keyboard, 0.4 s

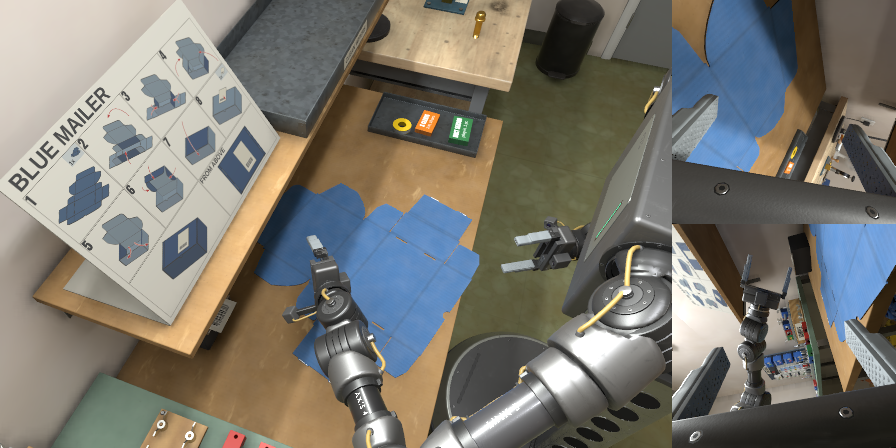R 401 958 620, -98 0 -18, 0 100 0, 102. L -43 924 572, -26 49 83, -10 -87 48, 110. Base. Camera 1073, 0 80 59, 100 0 0

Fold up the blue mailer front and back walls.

R> f50 x45 L> a79 f23 w49 k1 q2 l2 x10
